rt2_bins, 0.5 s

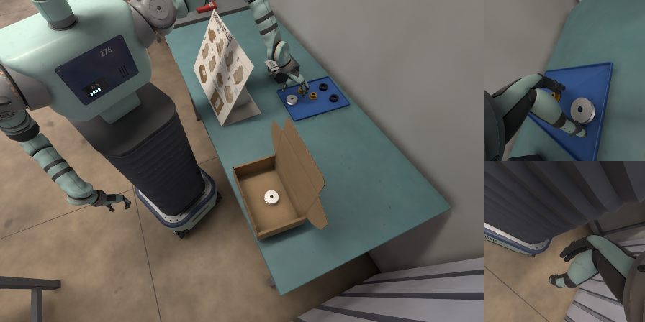R 101 -264 612, 4 -29 -96, 36 90 -26, 39, tips 13 13 105, 18 65 106, 4 65 106. L 371 598 837, 0 -1 -100, -91 -42 0, 81, tips 12 8 104, 18 -85 105, 3 -86 105. Base. Camera 744 -124 1589, -35 35 -87, 74 68 -3

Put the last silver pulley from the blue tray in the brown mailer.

0 128 128 128 128 128 128 130 128 128 128 128 128 128 128 128 128 128 128 102 128 128 128 43 128 121 128 128 131 128 128 133 128 128 128 128
